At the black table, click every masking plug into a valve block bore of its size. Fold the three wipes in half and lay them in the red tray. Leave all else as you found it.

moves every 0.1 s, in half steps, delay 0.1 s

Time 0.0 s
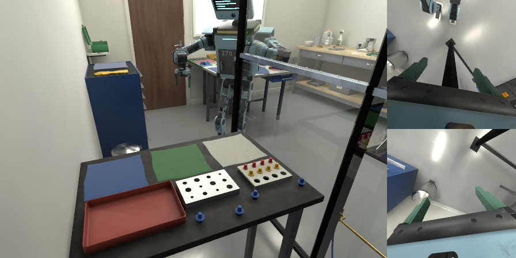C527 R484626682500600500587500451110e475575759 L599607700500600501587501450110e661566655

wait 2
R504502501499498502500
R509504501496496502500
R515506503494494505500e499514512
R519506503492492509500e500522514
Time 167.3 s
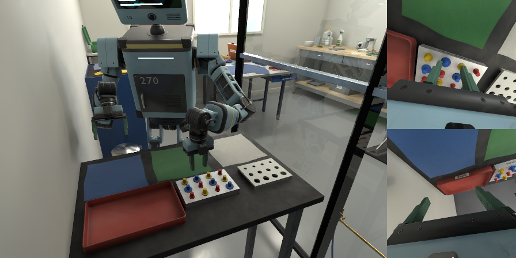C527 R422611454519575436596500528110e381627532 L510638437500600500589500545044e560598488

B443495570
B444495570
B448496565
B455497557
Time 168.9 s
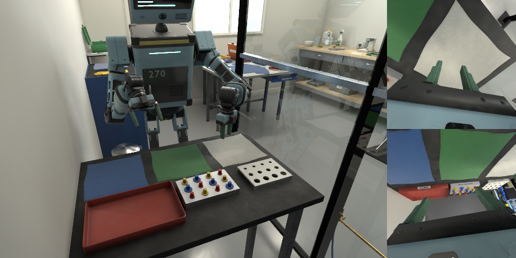C527 R455611484538574445582500558110e391627546 L543638497500600500570500571044e574598566

R500498500e456480468
Re451476465
Re453472466
Re464476475
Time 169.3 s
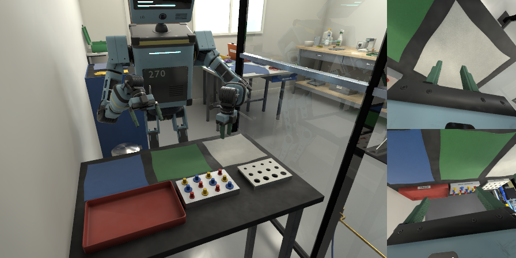C527 R455611485538575445582500558110e383623540 L543638497500600500570500571044e574598566

hold
hold
R502506497503506499460 L496502499500506500500
R502508494505510496460 L491502496500512500500
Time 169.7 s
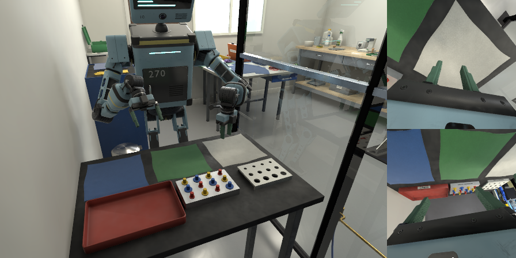C527 R455611485538575445582500557110e378620537 L543638497500600500570500571044e574597566

R502512494506514495460 L489502495500516500500
R502512494508514496460 L487500494500518500500
R502514494508516496467 L487500494500520500500
R503514492508518496500 L487502494500522500500
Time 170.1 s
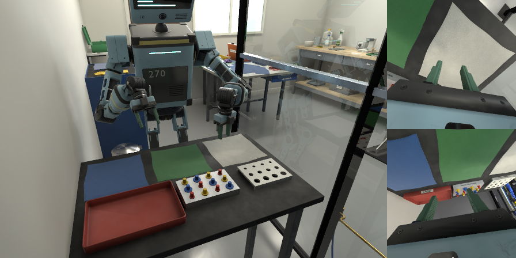C527 R455614483535576446587495549070e381621538 L541638496500600500579500562044e573597565

R503516492509518494500 L486504493500522500500
R504516491509520494500 L484502492500524500500
R504518491512522493500 L483502493500524500500
R504520491512522493500 L483504493500526500500
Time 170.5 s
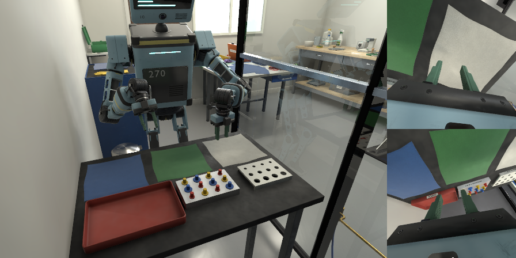C527 R456617481530579446593488535044e386623539 L537639494500600500588500547044e572597562

R504520491512522493500 L481504492499526502500
R502520489510524492500 L481502492499528502500
R502520489510524492500 L480502491500528500500
R504522491512524493500 L480502491500530500500
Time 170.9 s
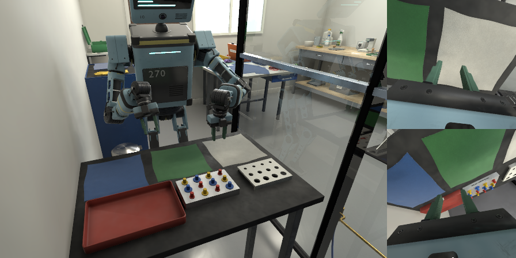C527 R457622479525582448597481517044e392624541 L534640493500600500596500528044e570596560

R504520491512526493500 L481504489500530500500
R504520491513526492500 L480504491500530500500
R504522491513526492500 L478504490500532500500
R505524489513526492500 L478504490500532500500
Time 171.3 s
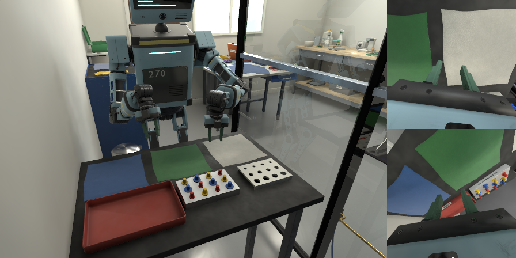C527 R458626477520585452597475496044e398626543 L529640491500600500600500506044e568595557

R505524489513526492500 L480504491500532500500
R505522489513528492500 L480502491500532500500
R507522490513528492500 L478502490500532500500
R507522490513528492500 L478504490500532500500
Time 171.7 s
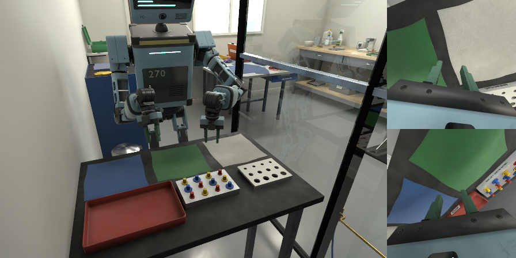C527 R459631475516589457592471474044e405626544 L524641488500600500598500481044e565594554

R504522491514526493500 L478504490500532500500
R504522491514526493500e522496496 L478504490500532500500
R506524492513526495500 L480504491500532500500
R507524493512526496500 L478504490501532503500
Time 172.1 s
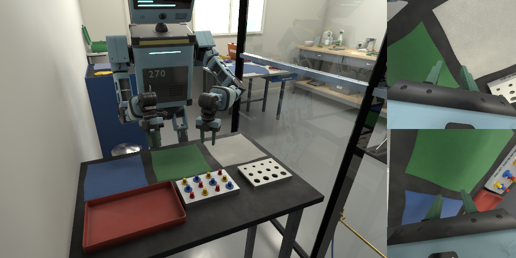C527 R460636472513592464583470453044e411625544 L520642486501600500591499458044e562593551

R504522493514526497500 L480506491501530503500
R504522493516526498500 L481510492500530500500
R503524495514526500500 L481514492500530500500
R503522495514526500500 L481516492500530500500
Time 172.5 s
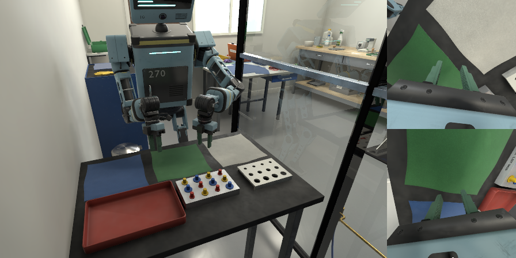C527 R461641471508596472571475435044e417624543 L515644484500600500579500438044e559592548

R505522496514524500500 L482518495500528500500
R506520495513522502500 L483516493500528500500
R505520496513522502500 L485516494500528500500
R503518495513522499500 L485516494500526500500
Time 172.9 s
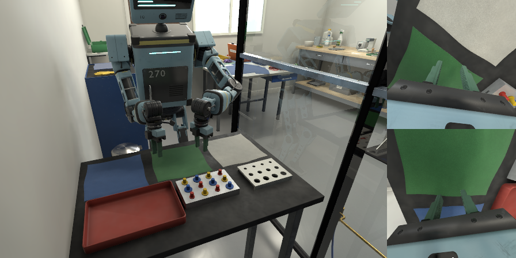C527 R462646470503598481559483421044e423621542 L512647483500600501563500423044e556592546

R504520498513522499500 L483516496499524502500e491496492
R505518496512520501500 L485516494499524502500
R505516496510518500500 L487514494500522500500
R505516496510518500500 L486514495500522500500
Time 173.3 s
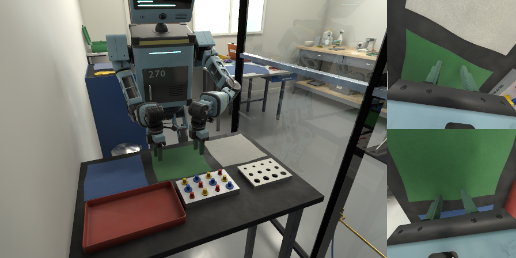C527 R463650469501600491545491411044e427619539 L508651482500600500548500412044e554591544

R502514497510516500500 L486512495500520500500
R502512497509516501500 L488512497500518500500
R504512498507514500500 L491510496500516500500
R506510499507512500500 L492508497500514500500
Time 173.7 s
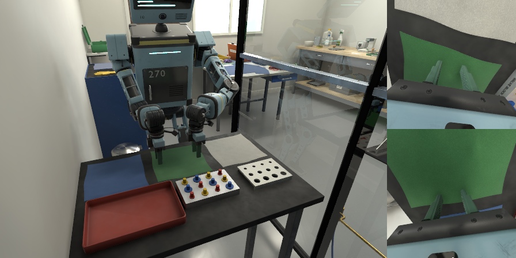C527 R464653468500600498534498406044e430616537 L506654481500600500535500406044e551591543

L496504499500508500500
R500502500 L498502499
hold
L500500500
hold
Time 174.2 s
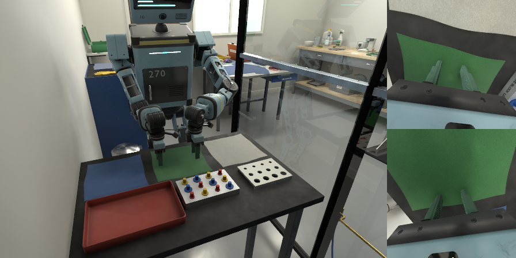C527 R464654468500600500530500405044e431615536 L505654480500600500530500405044e549591543

hold
R502506494 L501506496499502502500
R502512489 L502510494
R502512494 L501510496
R499508497 L501508498
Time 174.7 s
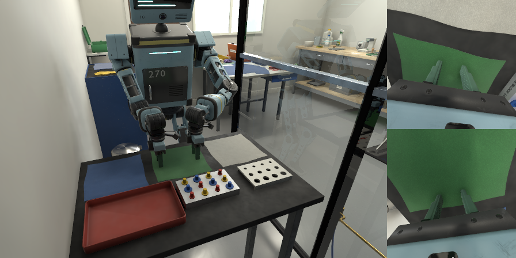C527 R464656467500600500530500405044e431615535 L505656480499600500529500404044e549592543

R500504500
hold
hold
R500502500 L500502500
R500504500 L500504500
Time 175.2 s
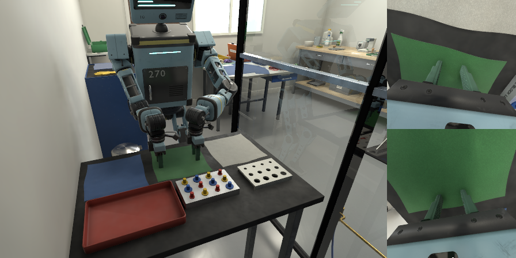C527 R465656467500600500530500405044e431615535 L505657480500600500529500404044e549592543

R500508500 L500506500
L500508500
L500508500
L500510500
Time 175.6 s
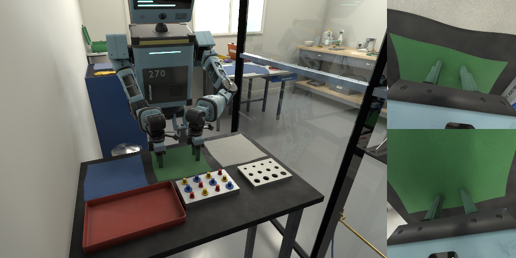C527 R465656467500600500530500405044e431614535 L505657480500600500529500404044e549592543

hold
L500508500
hold
L500506500
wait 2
R500506500501500498495 L500506500500500500494
hold
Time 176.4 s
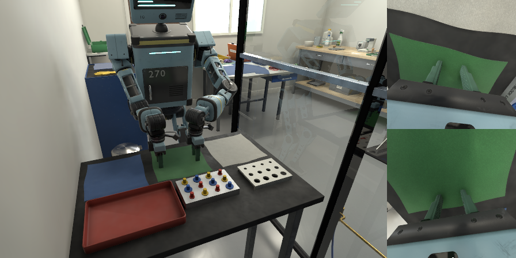C527 R465656467500600500530500405044e431615535 L505657480500600499529499404044e549592543

hold
hold
R500506500502500501494 L500504500502500501495
L500506500
